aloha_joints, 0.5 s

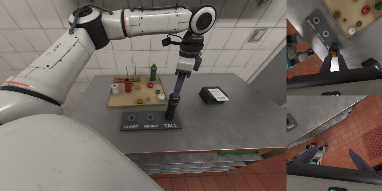R joints -21 126 41 98 -55 98 -150, 396 -351 325, 0 0 -100, 0 -100 0, 128. L joints 110 27 -98 85 108 -93 -20, 493 119 216, 0 0 -100, 98 21 0, 23. Torso joints 389. Base. Head 36 43. Camera 137 48 504, 59 43 -68, 59 -81 0
[1.928, 0.465, -1.704, 1.488, 1.887, -1.628, -0.352, 0.18, -0.364, 2.195, 0.716, 1.716, -0.952, 1.718, -2.615, 1.00, 0.389, 0.000, 0.000, 0.000, 0.625, 0.752]

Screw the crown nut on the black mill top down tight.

[1.861, 0.472, -1.608, 1.490, 1.823, -1.684, -1.375, 0.14, -0.365, 2.196, 0.716, 1.715, -0.951, 1.718, -2.616, 1.00, 0.389, 0.000, 0.000, 0.000, 0.625, 0.752]
